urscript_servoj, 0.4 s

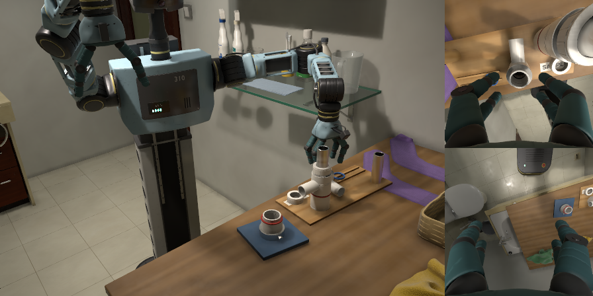R joints 143 14 -128 41 -41 116 111, 504 -199 467, 0 0 -100, 0 100 0, 112, tips 19 -66 131, 19 66 131, -19 66 131, -19 -66 131. L joints 118 80 -120 108 -86 86 -63, 429 390 115, 0 0 -100, 1 -100 0, 61, tips 19 39 131, 19 -38 131, -19 -38 131, -19 38 131. Torso joints 683. Base. Camera 1313 -256 680, -85 30 -43, 36 93 -6
servoj([2.4968, 0.2372, -2.2411, 0.7232, -0.7104, 2.0170, 1.9431]) # right
rq_move(0) # right
set_thumb([0.019, -0.066, 0.131]) # right
set_index([0.019, 0.066, 0.131]) # right
set_middle([-0.019, 0.066, 0.131]) # right
set_ring([-0.019, -0.066, 0.131]) # right
servoj([2.0681, 1.3881, -2.1000, 1.8831, -1.5023, 1.5007, -1.0933]) # left
rq_move(116) # left
set_thumb([0.019, 0.039, 0.131]) # left
set_index([0.019, -0.038, 0.131]) # left
set_middle([-0.019, -0.038, 0.131]) # left
set_ring([-0.019, 0.038, 0.131]) # left
set_torso([0.683])
set_base([0.000, 0.000, 0.0000])

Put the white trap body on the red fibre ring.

servoj([2.4974, 0.2378, -2.2410, 0.7245, -0.7103, 2.0168, 1.9437]) # right
servoj([1.9862, 1.3698, -2.1316, 1.8726, -1.5434, 1.3983, -1.0805]) # left
rq_move(115) # left
set_index([0.019, -0.039, 0.131]) # left
set_middle([-0.019, -0.039, 0.131]) # left
set_ring([-0.019, 0.039, 0.131]) # left
